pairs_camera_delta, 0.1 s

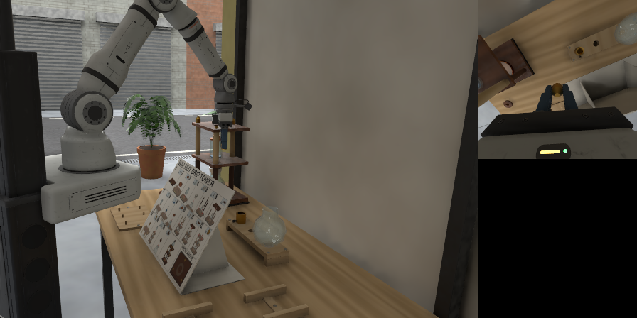R -55 -52 1447, -3 98 22, 14 22 -97, 21. Base. Camera 1293, 3 -97 -22

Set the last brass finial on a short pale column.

position x=-5 y=-49 z=+27 rotation rx=+0.1 ry=-4.4 rz=-1.0 grip=-9 | base forward=+0 left=+0 turn_left=+0.0
